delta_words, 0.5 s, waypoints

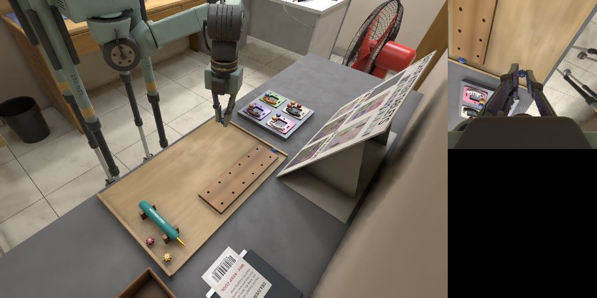R 13 433 538, 2 100 -2, -95 2 31, 14. Base. Camera 520, 2 72 69, 100 -3 0

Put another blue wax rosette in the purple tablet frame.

R right 83 down 14 away 118 cw 13 tipright 1 close 4
